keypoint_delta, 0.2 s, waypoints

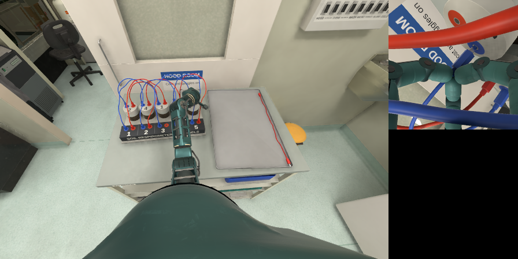R -29 572 653, -11 59 80, -88 31 -35, 3, tips 0 -10 138, 10 6 134, -7 4 138. Base. Head -8 54. Camera 1570, 0 81 58, 100 0 0

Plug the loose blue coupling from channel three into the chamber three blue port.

R500509503498510492506507494t500508494i497498498m510494491 B500500500 E501500
